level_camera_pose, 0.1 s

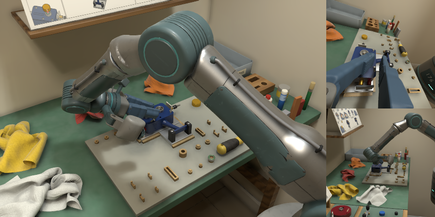R -26 579 741, 81 47 33, 39 -3 -92, 16. Base. Camera 695, 0 60 80, 100 0 0
R494645435581547533539497408016 B500500500

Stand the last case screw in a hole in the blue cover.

R493644435562573527545495411016
